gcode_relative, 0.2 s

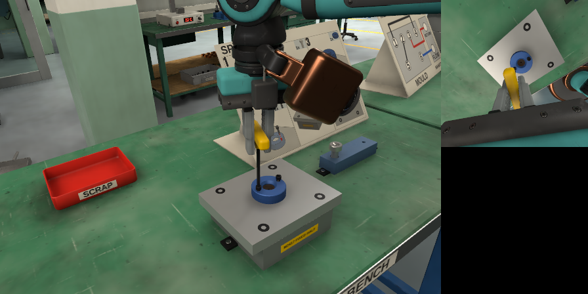R 697 94 174, 0 1 -100, -69 -72 -1, 15. Camera 457 479 422, 56 -68 -48, -79 -60 -7

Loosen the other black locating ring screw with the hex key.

G91 G1 X0.2 Y-0.4 Z0.1 A-0.1 B0.2 C22.7 S0.4
